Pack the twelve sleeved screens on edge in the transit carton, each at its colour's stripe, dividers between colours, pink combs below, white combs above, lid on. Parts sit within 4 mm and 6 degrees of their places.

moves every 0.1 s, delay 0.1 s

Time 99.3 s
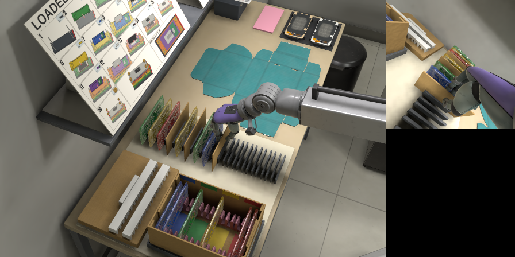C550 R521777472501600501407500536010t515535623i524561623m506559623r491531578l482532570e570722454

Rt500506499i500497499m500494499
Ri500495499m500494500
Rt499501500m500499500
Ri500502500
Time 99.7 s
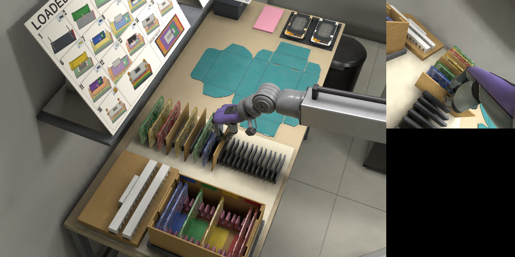C550 R521777472500600500407500536001t515539623i524556621m506554624r491531578l482532570e570722454

Ri499500500
Rt500505498i499497499m500495498
Rt501510496i499494498m499493497r500499497l501500498
Rt502514494i499493498m499491496r500499496l501499496
Rr500499496l502499496
Rr500499496l501499496
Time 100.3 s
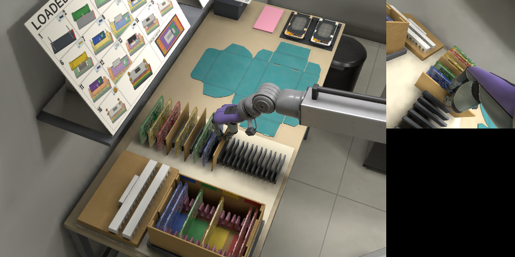C550 R521777472500600500407500536000t515540622i524554621m506554623r491531577l482532568e570722454

R501494500r500499496l501499496
R501485500r500499496l501499496
R501475499r500499496l501500496
R501467498m500493497r500499496l501500496
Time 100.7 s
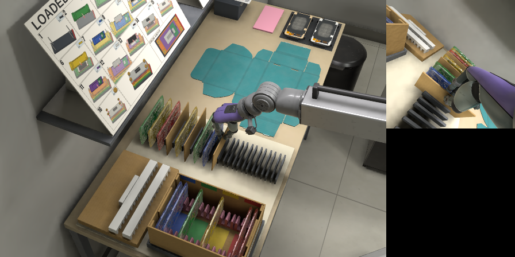C550 R520775472500600500407500536000t515540622i524554621m506553623r492530572l483531563e570720454

R497463491
R492461480500499500500r500499496l500500498
R488459470
R487458465500499500500r500500496l500500499
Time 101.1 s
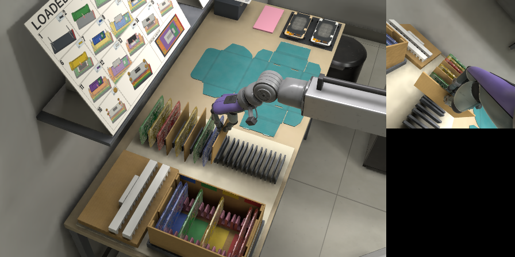C550 R519761468500600500407500536000t515540622i524554621m507553623r492528569l484531559e569709451

R485460462500499500500
R484466459500498500500
R482476456
R481487453r500500497
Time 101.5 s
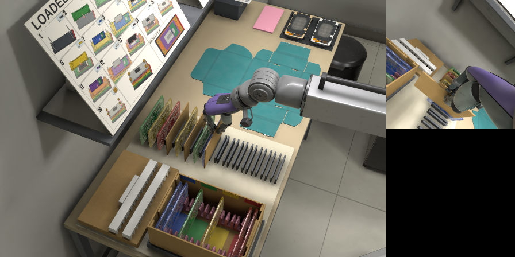C550 R513746453500600501406500534000t515540622i524554621m507553623r492528566l483531557e564696439

R479494450499499501500
R478499447
R477501446500498500500
R477501447
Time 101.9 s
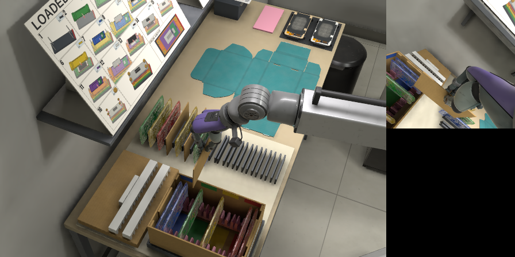C550 R504743433500600500406500533000t515540622i524554621m507553623r492528565l483531557e556693422

R479501450
R482501455499499501500
R485500463
R489499473
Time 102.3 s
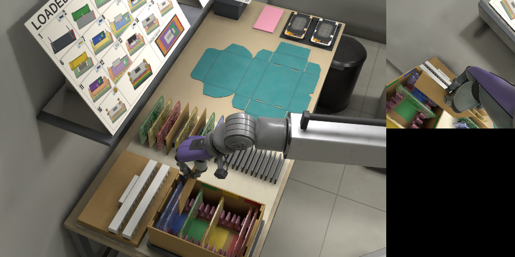C550 R495744413501600501405500532000t516540622i524554621m507553623r492528565l483531557e548694406

R493499483500499500500
R498499492
hold
hold
